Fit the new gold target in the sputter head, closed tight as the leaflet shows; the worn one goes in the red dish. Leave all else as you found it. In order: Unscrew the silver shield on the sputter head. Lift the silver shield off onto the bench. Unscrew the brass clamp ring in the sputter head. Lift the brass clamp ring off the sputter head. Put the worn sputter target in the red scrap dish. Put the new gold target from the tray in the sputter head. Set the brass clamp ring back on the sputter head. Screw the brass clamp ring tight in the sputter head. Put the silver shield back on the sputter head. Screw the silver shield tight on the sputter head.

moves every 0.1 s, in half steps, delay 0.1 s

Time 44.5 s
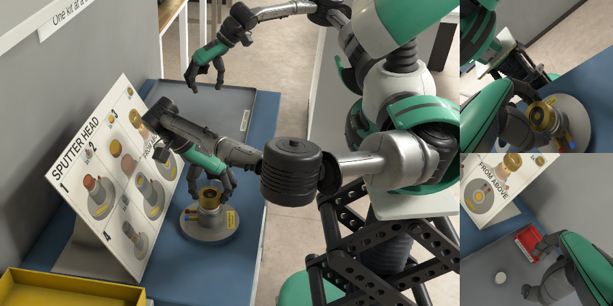C535 R484660553500600500403500474050t515514624i523579625m506579625r490540566l478539560e572620615 L491678456500600500400500508048t515484625i524422626m506422626r490460566l479461559e525619406

Lt502473494i499513498m499513496r500500497l501500497
Lt502475494r500500497l501499498
L500498500500482500500t502472493i499516497m500516496r500500497l501499498
L500498500500456500500r500500497l500500498
L500498500500426500500i498515497r500500497l500500498e519500459
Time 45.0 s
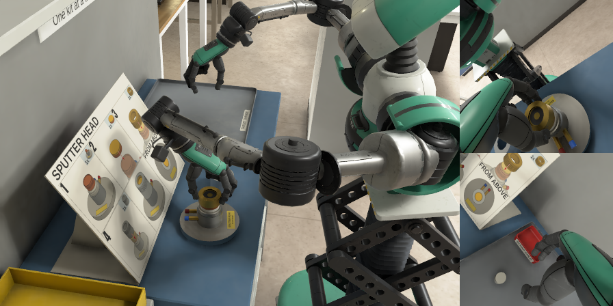C535 R483660553500600500403500474050t515514624i523579625m506579625r490540566l478539560e572620615 L491678456500600500400500495044t515482624i525424625m506423625r490460561l479460555e526620404

L500500500500404502500
L500498500500392502500r500499497l500499498e544498424
L500498500500388500500
L500498500502388500500e565496418
L498498498502388502500r500499499l500499499
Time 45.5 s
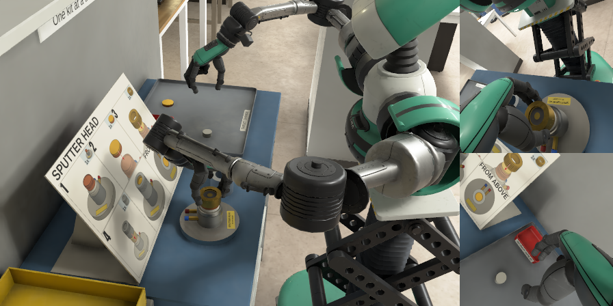C535 R483660553500600500403500474050t515514624i523579625m506579625r490540566l478539560e572620615 L491678456501600498436499424044t515482624i524424625m506423625r490459557l478459552e537620386

L498500498500386502500e574488430
L498500498500386502500
L498500498500394502500r500499499l500500499
Re500500498 L498500498502402502500e554484467
L498500498500408502500
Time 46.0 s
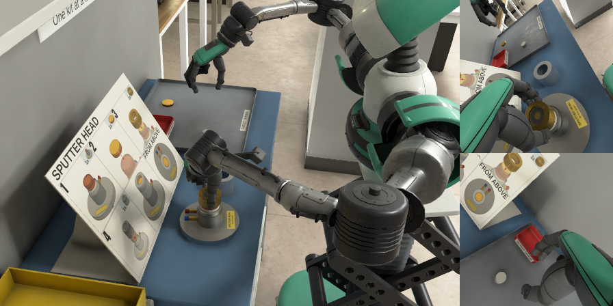C535 R484660553500600500403500474050t515514624i523579625m506579625r490540566l478539560e572620615 L491678456501600499527499404044t516482624i524424625m506423625r490458556l478458551e554617373

L498500498500414502500
L500500498500416502500e513498493
L500500498500414500500e496514499
Re500502502 L497500497498406500500e476520510
L497500497498398500500
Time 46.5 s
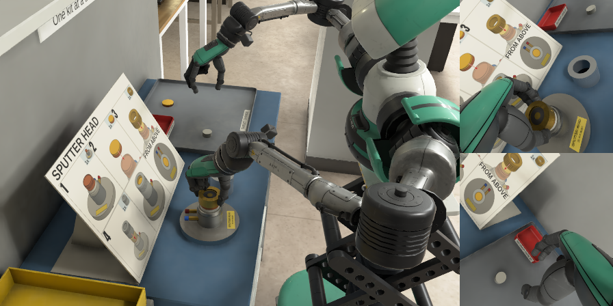C535 R483660553500600500403500474050t515514624i523579625m506579625r490540566l478539560e572620615 L491678456501600500586499450044t516482624i524424625m506423625r490458556l478458551e556617372

L499500496500392502500
L499500496500388502500
L500500498500388500500e420472580
L500500498500388500500e424466589
L499500496498388500500t499471492m500513496r499499500
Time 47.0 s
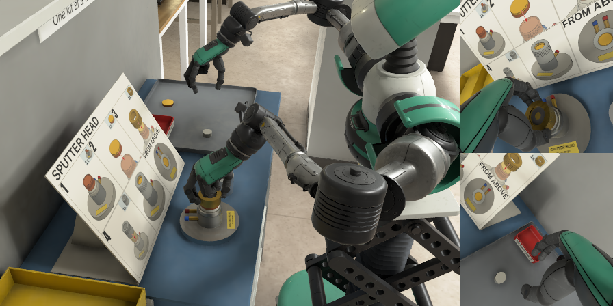C535 R483660553500600500403500474050t515514624i523579625m506579625r490540566l478539560e572620615 L491678456500600501591499542044t517483625i524424625m506424625r490458556l478458551e538612388

L500500498498388498500e443476591
L502502498500388498500e462452595
L502500498500396498500t500480496i499509499m500509498e478436591
L502500498498418498500t501495500i500502500m500502500e487456569
L502500498500446498500t502501500i500499500m500499500e496470544
